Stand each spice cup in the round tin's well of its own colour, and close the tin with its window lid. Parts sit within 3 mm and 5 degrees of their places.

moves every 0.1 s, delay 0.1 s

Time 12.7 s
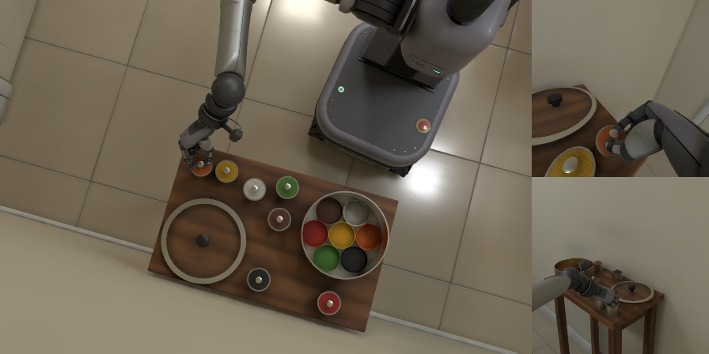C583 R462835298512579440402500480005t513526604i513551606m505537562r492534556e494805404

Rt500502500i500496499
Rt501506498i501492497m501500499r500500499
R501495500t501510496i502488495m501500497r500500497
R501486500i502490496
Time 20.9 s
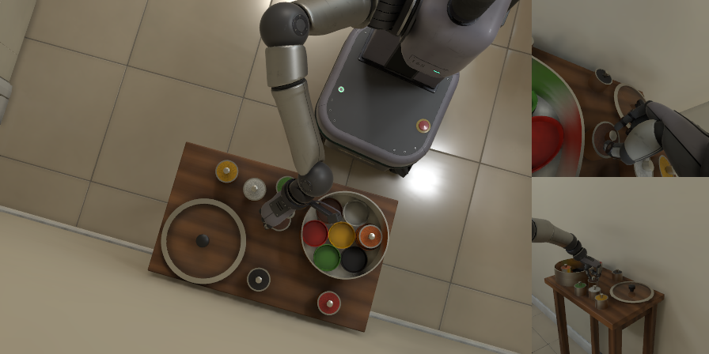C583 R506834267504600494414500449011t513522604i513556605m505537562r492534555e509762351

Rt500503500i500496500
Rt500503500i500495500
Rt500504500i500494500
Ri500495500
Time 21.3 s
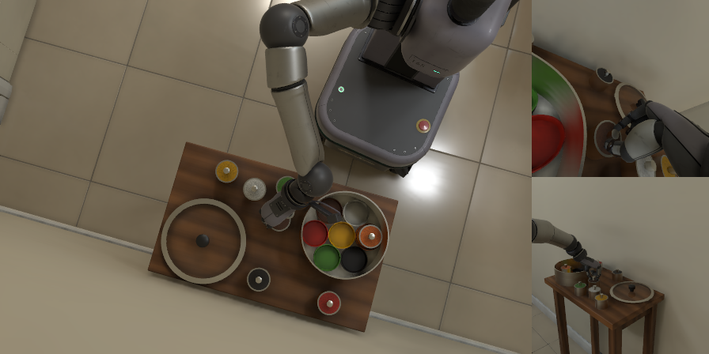C583 R506835267504600494414500449006t513525604i513552606m505537562r492534555e509762350

Rt500504500
Rt500503499i501496498
R501494500t500507498i501492497m500500498r500500498
R501486500t501509497i502489496m500500497
R503474503500499501500i502491497r500500497
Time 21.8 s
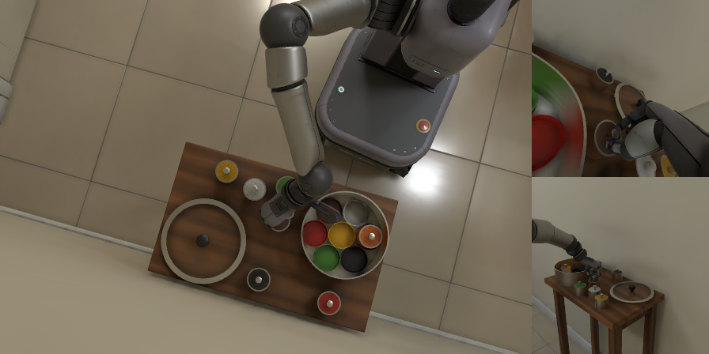C583 R506834267504600494414500449004t513527604i513549605m505537562r492534555e509762350

R506462509500496501500t501510497i502491497m500500497
R514453514500493500500i501491497r500500498
R523447517500490500500t501509497m500500497r500500498
R535449516500488500500r500500498
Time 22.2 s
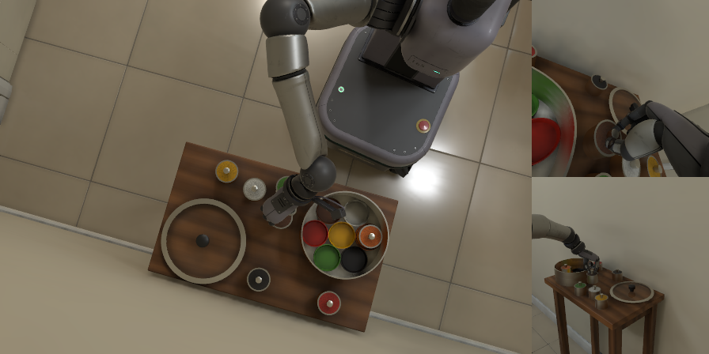C583 R508824269504600494416500446003t513527604i514549605m505537558r492534552e509759355

R546457514500488500500m500500497r500500498
R553470509500488500500r500500498
R555484503500488500500m500500498r500501498
R548497499500489500500
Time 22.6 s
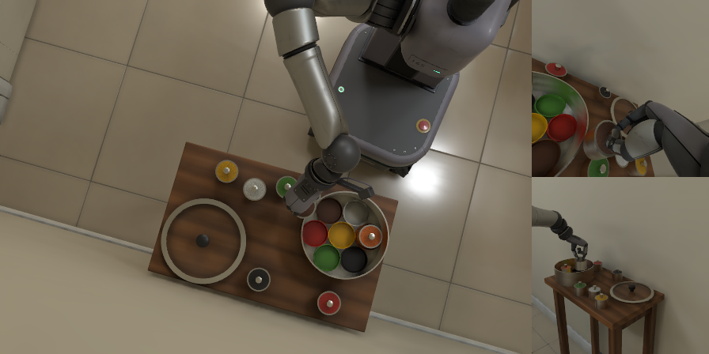C583 R521809273504600494424500435003t513527604i513549605m505537555r492534550e511753362

R538506497500492500500m500501498r500501498
R526510496500494500500
R515509496500496500500
R507507498
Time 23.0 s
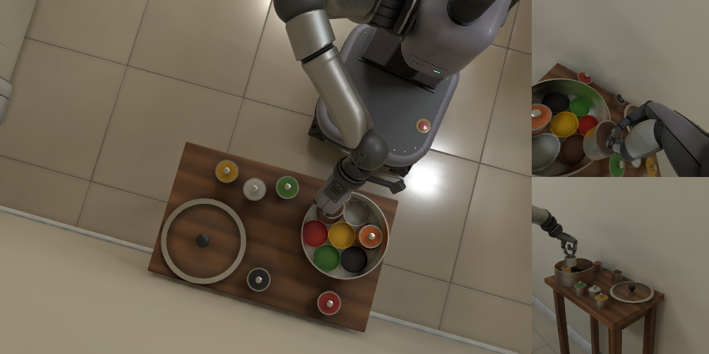C583 R535810272505600495431499427003t513527604i513549605m505538553r492535547e515751358

R503504499
hold
hold
hold
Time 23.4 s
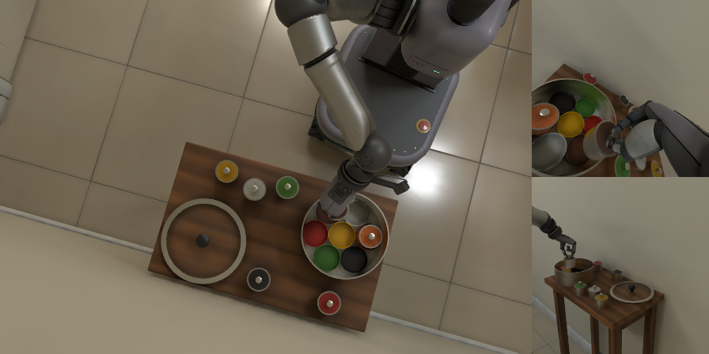C583 R536812272505600495433500426003t513527604i513549605m505538553r492535547e515751357

R500507500
R499515500
R499524500e495509493
R500529500
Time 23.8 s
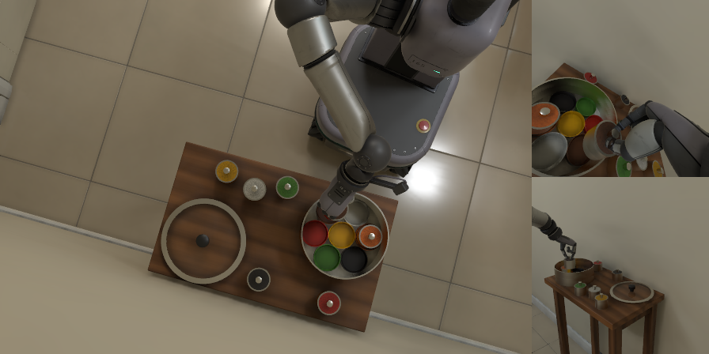C583 R536814272505600495433500426003t513527604i513549605m505538553r492535547e515752357

R500532500
R501533500
R501530500
R501524500
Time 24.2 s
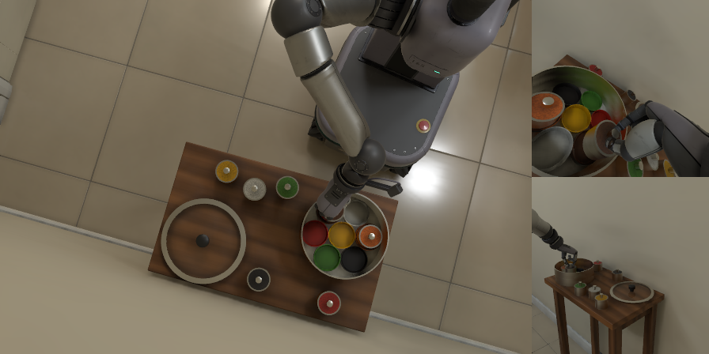C583 R536824272505600495433500426003t513527604i513549605m505538553r492535547e514755353

R501518500
R501513501
R501509501
R501507500t501506498i501493498r500501500
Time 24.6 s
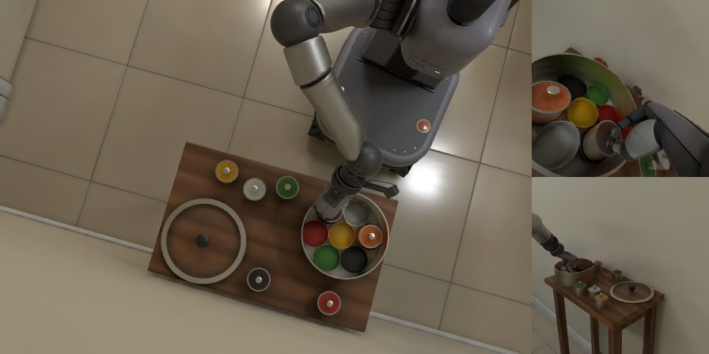C583 R536832271505600495433500426003t513527604i513549605m505538553r492535547e513757351

R501504500t500502499i500498499
R501502500t500499500i500501500r500499500
R501501500t500498500i500502500r500499500
Rt500497500i500503500
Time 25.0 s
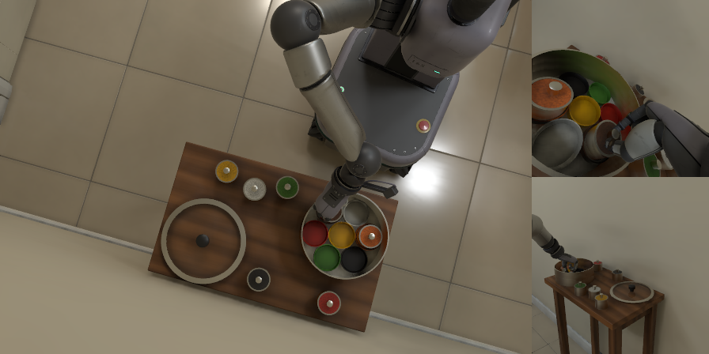C583 R536834271505600495433499426005t513526604i513549605m505538553r492536547e513757350

Rt500496500i499504500
Rt500497500
Rt500499500i499504500
Rt500501500
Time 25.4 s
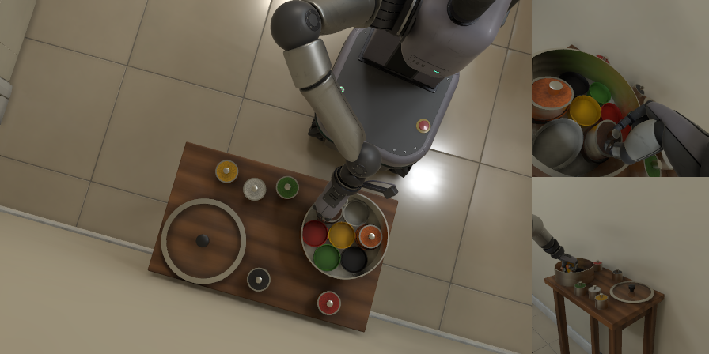C583 R536834271505600495433500426010t513522604i513553605m505538553r492535547e513757350

R500495500
R500488501500501500500i500502500
R495479502500505500500i500502500m500500502r500500502
R487472504501510501500t500499500i500501500m500498503r500499504
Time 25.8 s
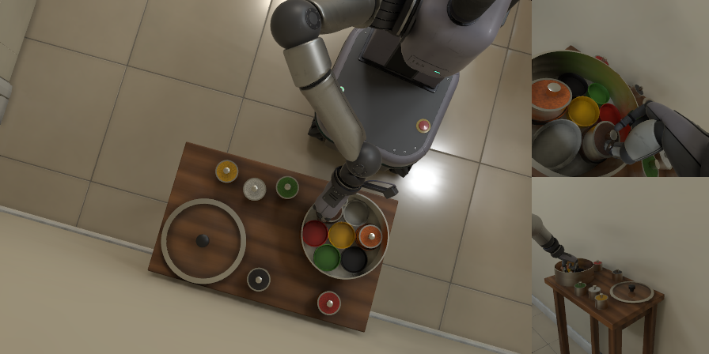C583 R536832272505600495432500426011t513523604i512556605m505538553r492535547e513757350

R475471507502514501500t500496500i500503500m500500505r500500506
R462475511502518501500i500503500m500499505r500499505
R452482513502520501500m500500504r500500504
R447489515502521501500m500501503
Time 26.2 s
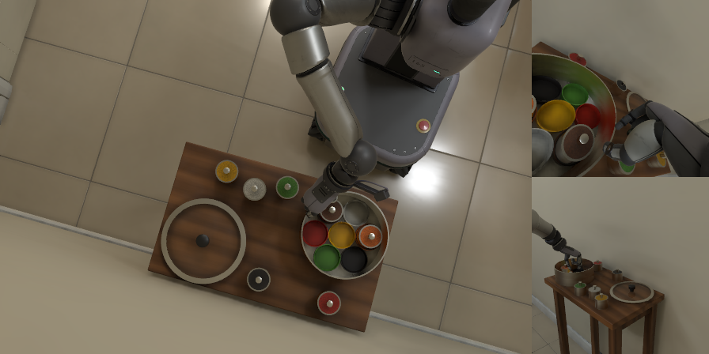C583 R527823274503600496421500438015t512520604i513559605m505537558r492534553e513754355

R446495515502521501500m500500502r500500502
R446500515502521502500m500500502
R448503514502520502500
R452506513502518502500m500500502
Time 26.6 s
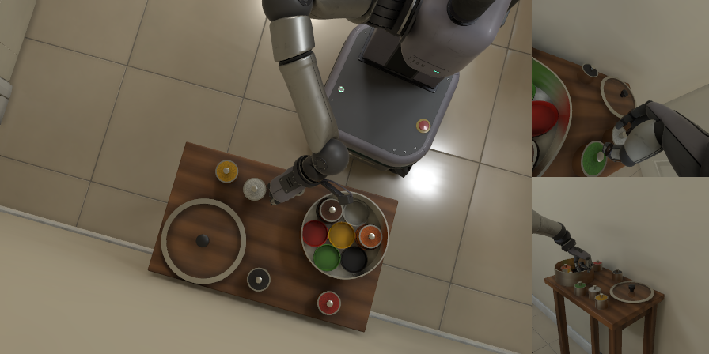C583 R508822279502600497409501459016t512519604i513560605m505537561r492534555e510755360

R461509511502516501500
R470510508502513501500
R480510506501509501500
R489509503501506501500
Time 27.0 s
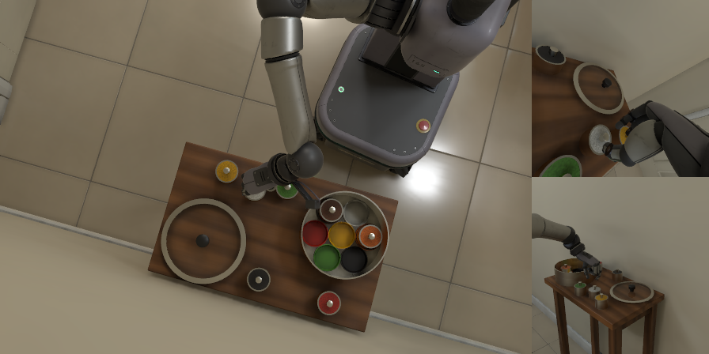C583 R495825283501600500403500476016t512519604i513560605m505537562r492534555e507758361

R495506502
hold
hold
hold
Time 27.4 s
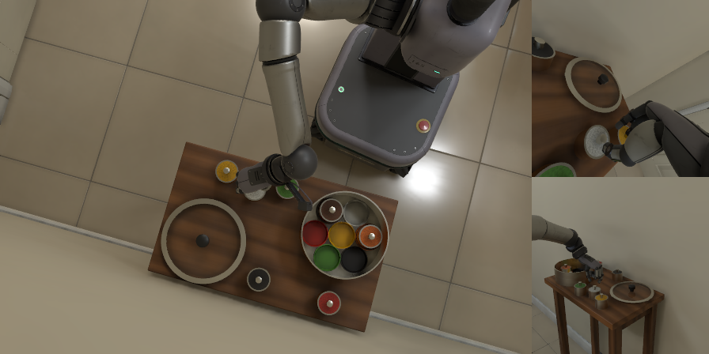C583 R493827284500600500402500480016t512519604i513560605m505537562r492534555e507758361

R501505500
R501510501500501500500
R501515501
R501515501t500502500i500497500
R501513500t500503500i500496499m500500499
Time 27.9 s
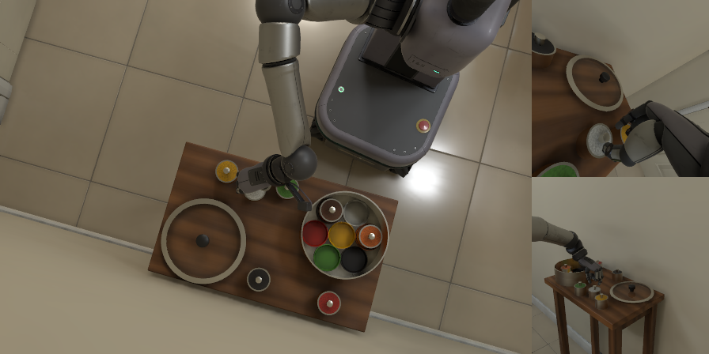C583 R493830284500600500402500481016t512519604i513560605m505537562r492534555e507759360

R501510500t500502500i500497500m499500500
R501507500t500503500i500496500m499500500
R501504500t500503501m500500501
Ri500496500
